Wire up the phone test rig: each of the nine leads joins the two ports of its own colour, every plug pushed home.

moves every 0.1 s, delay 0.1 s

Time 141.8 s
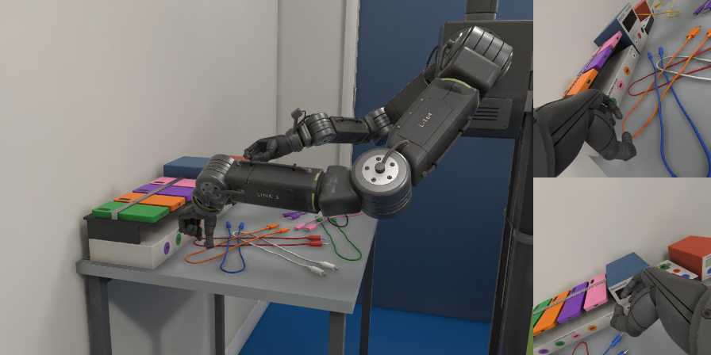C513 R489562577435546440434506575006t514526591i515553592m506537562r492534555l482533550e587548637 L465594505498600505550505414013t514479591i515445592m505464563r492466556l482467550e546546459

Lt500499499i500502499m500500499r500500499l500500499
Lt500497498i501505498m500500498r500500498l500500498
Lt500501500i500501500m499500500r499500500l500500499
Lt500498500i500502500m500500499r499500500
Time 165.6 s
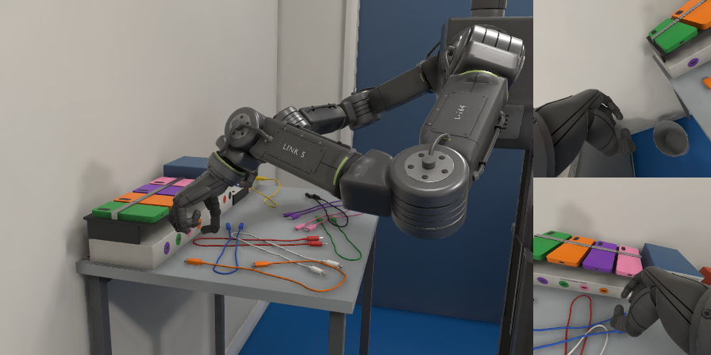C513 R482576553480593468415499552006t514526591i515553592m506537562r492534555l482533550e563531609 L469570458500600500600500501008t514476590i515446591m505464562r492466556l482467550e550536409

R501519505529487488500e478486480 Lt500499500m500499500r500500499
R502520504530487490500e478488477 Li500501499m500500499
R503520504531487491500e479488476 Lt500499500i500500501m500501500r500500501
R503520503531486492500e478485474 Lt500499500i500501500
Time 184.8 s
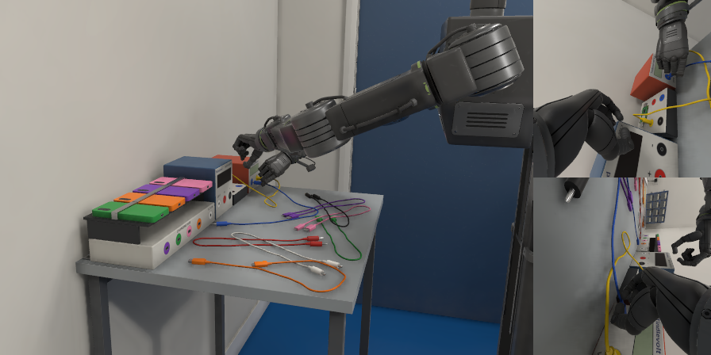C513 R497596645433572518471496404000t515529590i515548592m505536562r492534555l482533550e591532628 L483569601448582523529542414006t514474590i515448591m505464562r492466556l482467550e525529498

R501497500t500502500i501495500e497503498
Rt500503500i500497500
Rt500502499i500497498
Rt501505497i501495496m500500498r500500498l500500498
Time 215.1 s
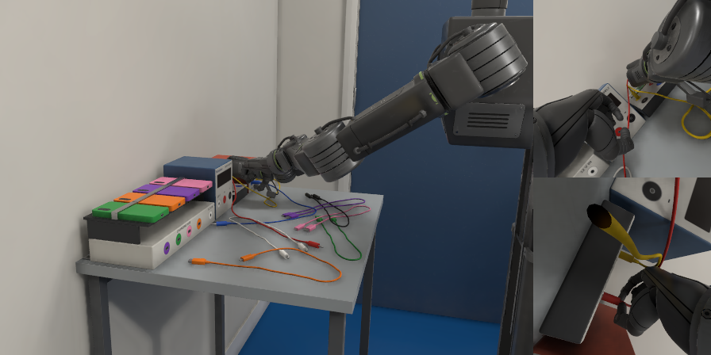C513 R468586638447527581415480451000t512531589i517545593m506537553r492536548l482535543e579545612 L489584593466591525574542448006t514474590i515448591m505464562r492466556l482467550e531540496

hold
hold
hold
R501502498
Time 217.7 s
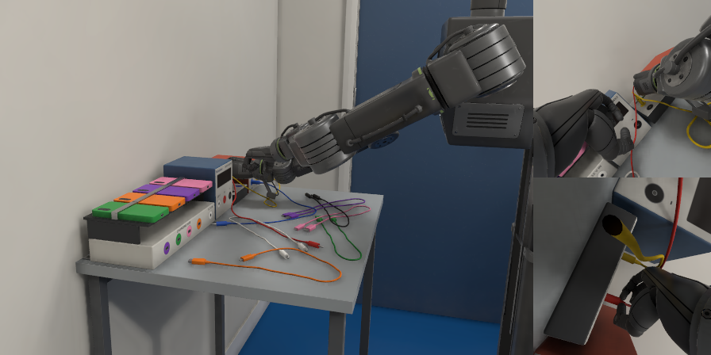C513 R468586638447527581415481451005t514527590i515552591m505537560r492534554l483532548e579546612 L492571592465591525574542448006t514474590i515448591m505464562r492466556l482467550e525534492

R509490489t501498500i500501500m500500502l500500501 L506480497
R515483483t499500500r500500501l500500501
R525474479
R535466478t499501500e533488529
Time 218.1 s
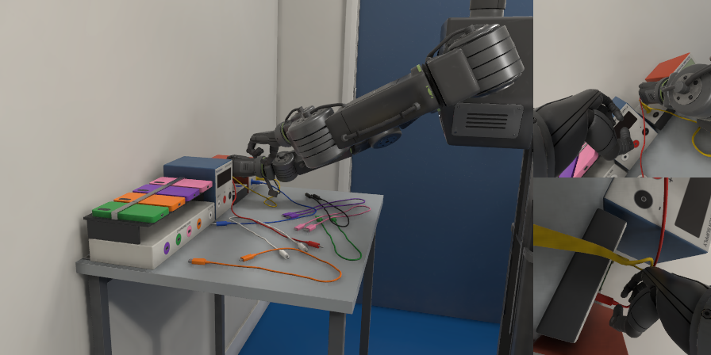C513 R472582633447527581415481451007t514526590i515553591m505537562r492534555l482533550e585545616 L494566591466591524574542448006t514474590i515448591m505464562r492466556l482467550e524533492

R545458479
R552452479500500500500i499500500
R557449480
R558447481
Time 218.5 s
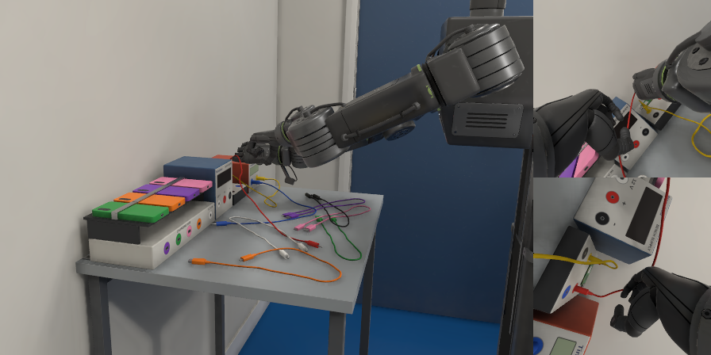C513 R488567627447527581415481451006t514526590i515553591m505537562r492534556l482533550e599538628 L494566592466591524574542448006t514474590i515448591m505464562r492466556l482467550e524533492

R557448482
R551452483
R524470491e514481511
R497490500e495495502
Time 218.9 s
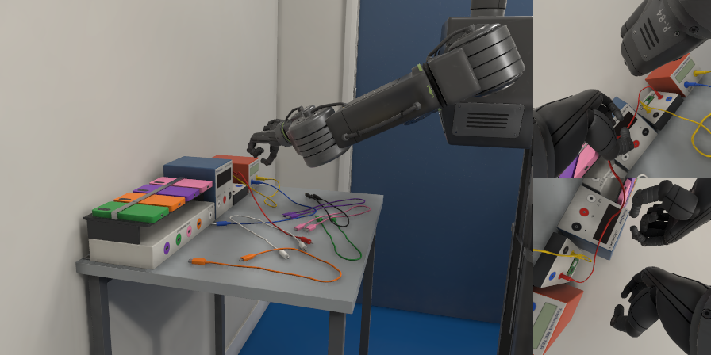C513 R505552622447527580415481451006t514526590i515553591m505537562r492534556l482533550e611529635 L494566591466591524574542448006t514474590i515448591m505464562r492466556l482467550e524533492

R485501504
R488502503
hold
hold
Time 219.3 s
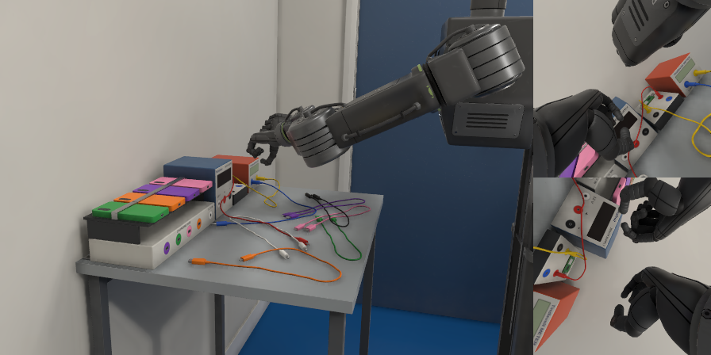C513 R500552623448527581415481451006t514526590i515553591m505537562r492534556l482533550e608529634 L493566592466591524574542448006t514474590i515448591m505464562r492466556l482467550e524533492

hold
hold
B500502500
B500512500
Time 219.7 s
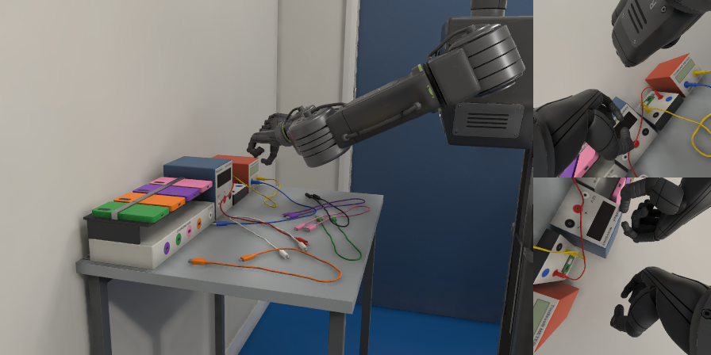C513 R500552623448527581415481451006t514526590i515553591m505537562r492534556l482533550e608529634 L494566591466591524574542448006t514474590i515448591m505464562r492466556l482467550e524533492

B501524500
B502529500
B501523500
hold
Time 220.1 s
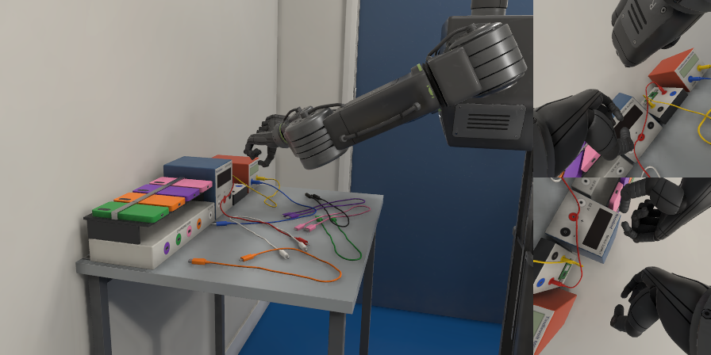C513 R497552613447527581415481451006t514526590i515553591m505537562r492534556l482533550e604530624 L490566582466591525574542448006t514474590i515448591m505464562r492466556l482467550e521533481

hold
hold
hold
hold
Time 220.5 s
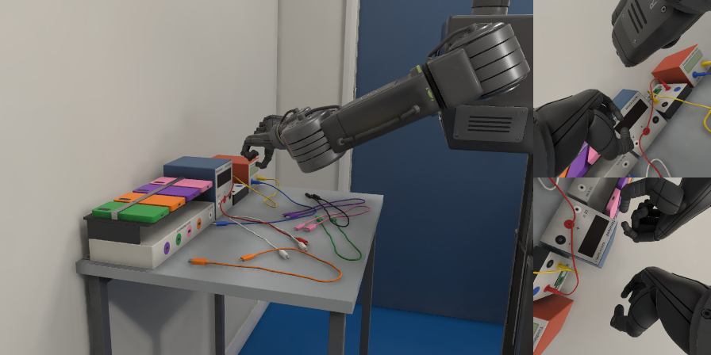C513 R498553614448527581415480451006t514526590i515553591m505537562r492534556l482533550e605529624 L491566582465591524574542447006t514474590i515448591m505464562r492466556l482467550e521533482

hold
hold
hold
hold
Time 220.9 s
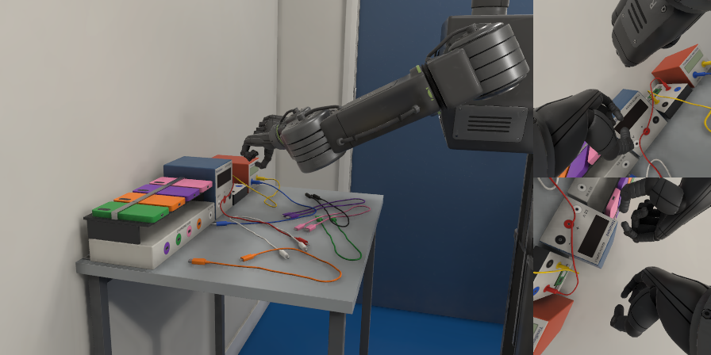C513 R497552612448527581415481451006t514526590i515553591m505537562r492534556l482533550e605529624 L490566581466591525574542448006t514474590i515448591m505464562r492466556l482467550e521533482

R501499499e497497501
Re492487505
Re488477508 L500499497
Re486471509
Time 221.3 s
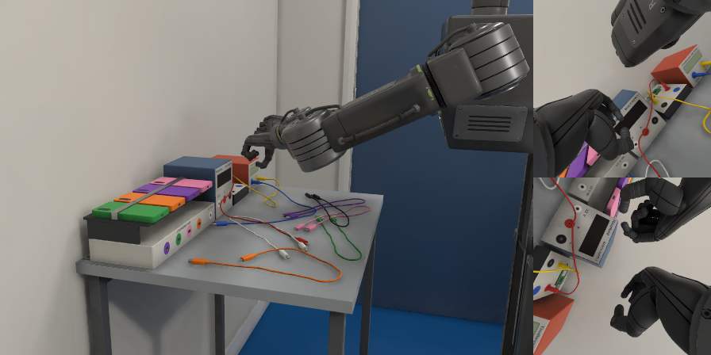C513 R497552612447527581415481451006t514526590i515553591m505537562r492534556l482533550e603526626 L490566581466591524574542448006t514474590i515448591m505464562r492466556l482467550e521533482

Re485470508
Re485471506
Re484470505
Re483471503
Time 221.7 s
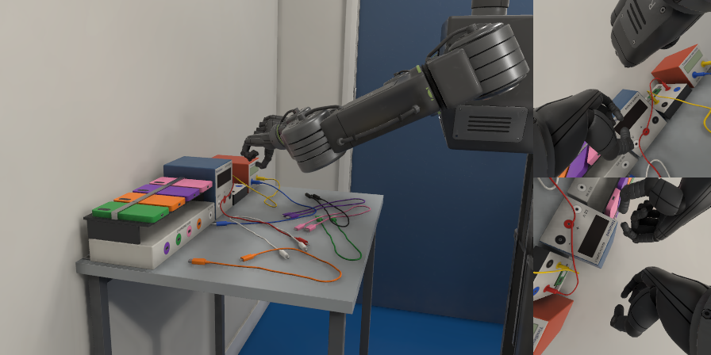C513 R497552613447527581415480451006t514526590i515553591m505537562r492534556l482533550e598516628 L490566581466591524574542448006t514474590i515448591m505464562r492466556l482467550e521533482

Re482470502
Re481471500
Re480468499
Re478467497
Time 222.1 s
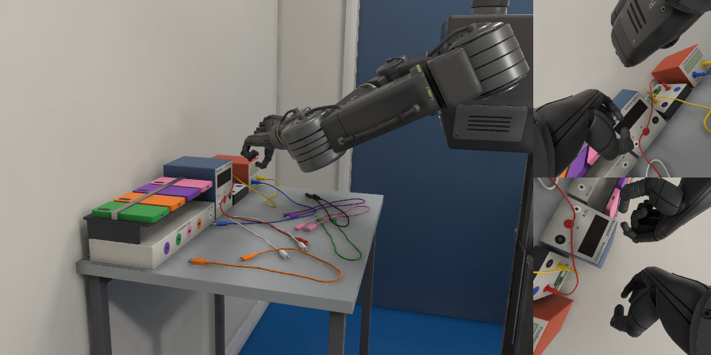C513 R497552613447527581415480451006t514526590i515553591m505537562r492534556l482533550e592506628 L490566581466591524574542448006t514474590i515448591m505464562r492466556l482467550e521533482

R501500499e475468494 L500499498
R500501497498503499500e479478494 L498497492
R498503494495506498500 L494493484
R496507489490511497500 L486488469
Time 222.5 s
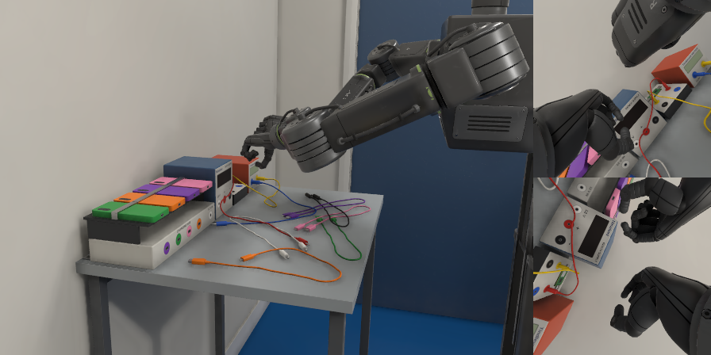C513 R497553612449529581414480454006t514526590i515553591m505537562r492534556l482533550e585498627 L489565579466591524574542448006t514474590i515448591m505464562r492466556l482467550e520533480

R493511483485516496500 L479483456
R490515478480520495500 L473479443e481489446
R489519473477522494500e459507477 L470477437e482485440
R490519473478522495500e446478464 L471477439e486484442
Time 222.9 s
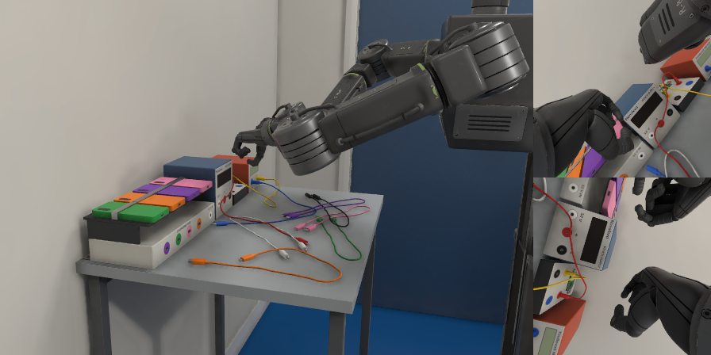C513 R495557608465545582406477473006t514526590i515553591m505537562r492534556l482533550e575500622 L482560566465591525574542448006t514474590i515448591m505464562r492466556l482467550e514530463

R492515477480521496500e445464459 L474479444e491485448
R492511482482521498500e455469462 L475479446e495484450
R492513482480522500500e467486468 L473478442e498481447
R491516479478523502500e473501473 L470476437e501478444
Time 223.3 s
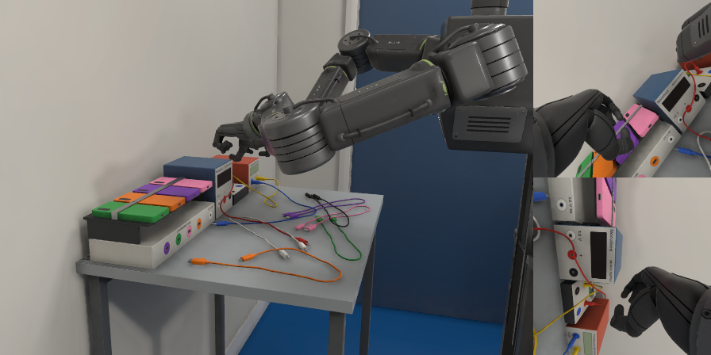C513 R491564599489567573403478506006t514526590i515553591m505537562r492534556l482533550e559491610 L472552544466591525574542448006t514474590i515448591m505464562r492466556l482467550e512525445

R490519477476524504500e478509476 L468475434e505476443
R490520476476525506500e481514479 L469476435e508477448
R490520476476525508500e484517482 L472477442e510478454
R491520476476525509500e484515481 L478482451
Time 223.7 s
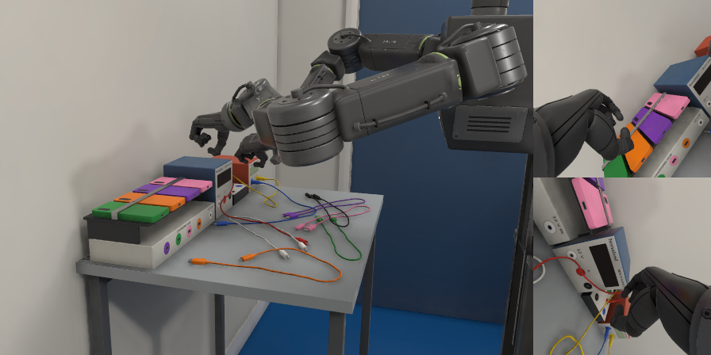C513 R488572591503585553411478539006t514526590i515553591m505537562r492534556l482533550e552495602 L461544523466591525574542448006t514474590i515448591m505464562r492466556l482467550e514517426

R491521477476525509500e485509480 L484486465
R492521477477525510500e486508479 L490491477
R492521477478525512500e489514482
R493521477479525514500e493520487
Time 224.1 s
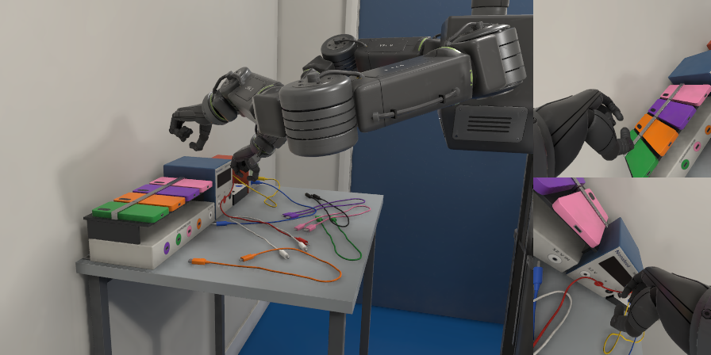C513 R485580582504596527429484568006t514526590i515553591m505537562r492534556l482533550e548498596 L456541513466591525574542448006t514474590i515448591m505464562r492466556l482467550e516513419

R494522478481524517500e494522488 L501499499
R494523478483524518500e493520485
R494522478484525519500e493520483
R495522479485524519500e494523483
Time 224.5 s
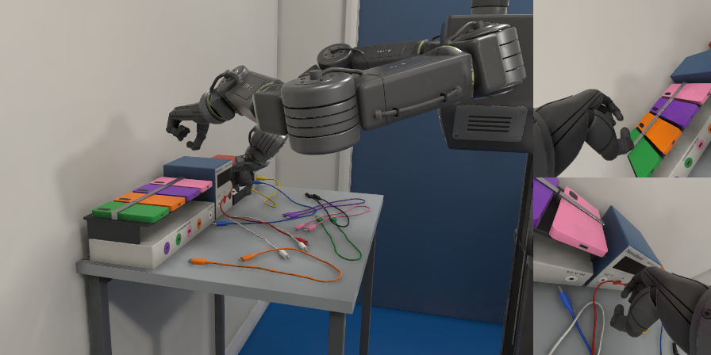C513 R482588574489599507455489588006t514526590i515553591m505537562r492534556l482533550e546505591 L456541513466591525574542448006t514474590i515448591m505464562r492466556l482467550e516513419

R496519481487522518500
R497517484489518515500
R498512489492513511500
R499507493495508507500
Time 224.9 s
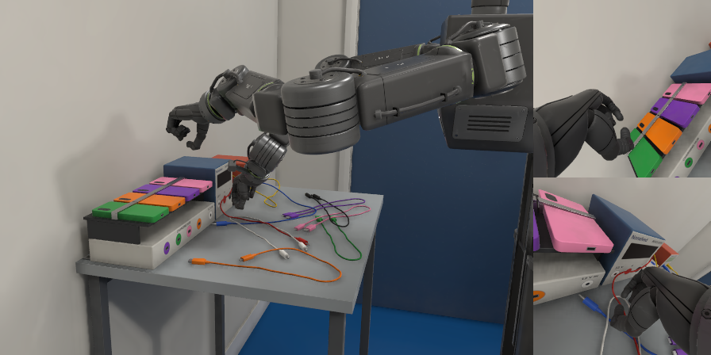C513 R479593567472596498477495597006t514526590i515553591m505537562r492534556l482533550e545512587 L456541513466591525574542448006t514474590i515448591m505464562r492466556l482467550e516513419

hold
hold
hold
R501499500
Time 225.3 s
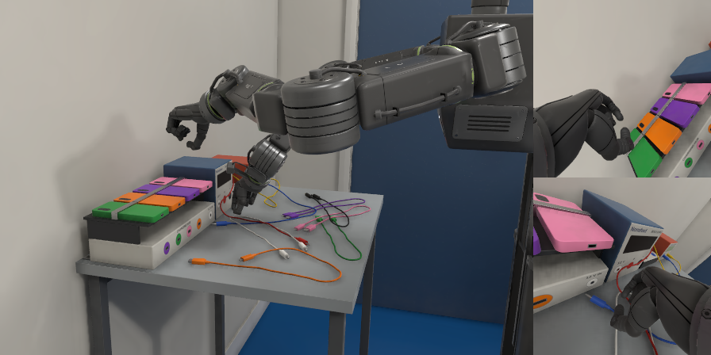C513 R479594566469595497481496598006t514526590i515553591m505537562r492534556l482533550e545513587 L456541513466591525574542448006t514474590i515448591m505464562r492466556l482467550e516513419

hold
hold
R501500501 L502499502
hold
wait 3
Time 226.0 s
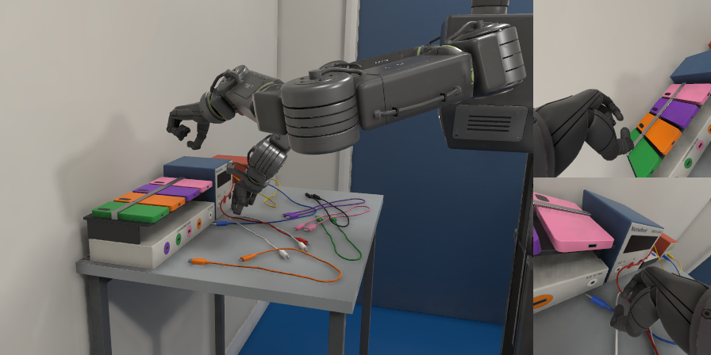C513 R479595567469595497481496598006t514526590i515553591m505537562r492534556l482533550e545514587 L456541513466591525574542448006t514474590i515448591m505464562r492466556l482467550e516513419

R498507501500501500500
R495514501
R494520500
R495521500
R498517500500500501500
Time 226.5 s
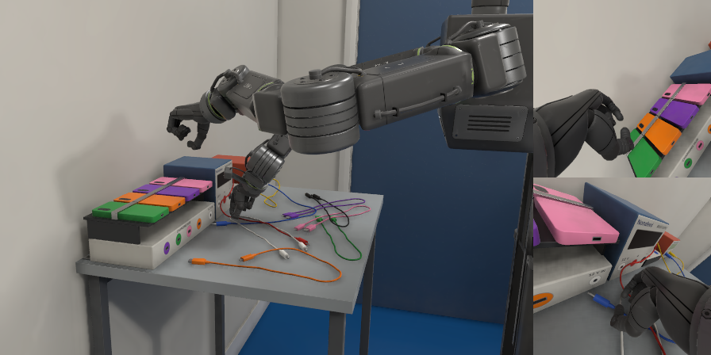C513 R477600567470595498482496598006t514526590i515553591m505537562r492534556l482533550e545518583 L456541513466591525574542448006t514474590i515448591m505464562r492466556l482467550e516513419

R500512500
R502507501
hold
R501501501
